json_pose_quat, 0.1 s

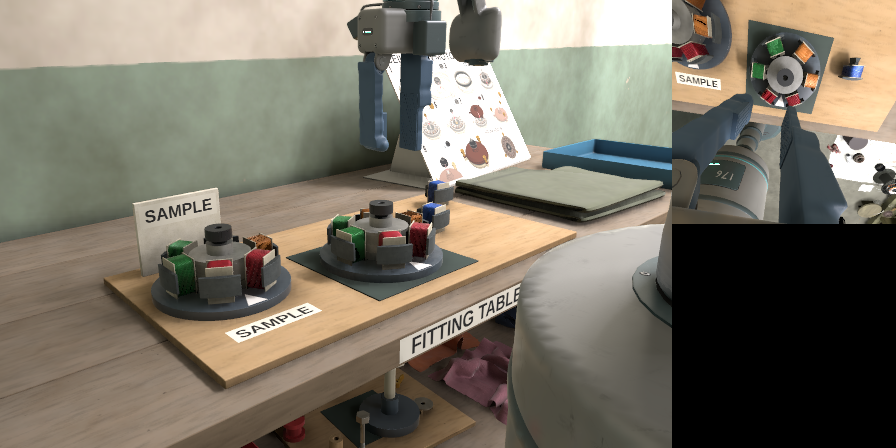R 473 -153 176, 0 0 -100, -9 -100 0, 39. Camera -17 343 292, 75 -59 -31, -62 -78 -1
{"arm": {"position": [0.473, -0.153, 0.176], "rotation": [0.000, 0.999, -0.046, 0.002], "gripper": 0.039}}

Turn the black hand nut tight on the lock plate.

{"done": true}
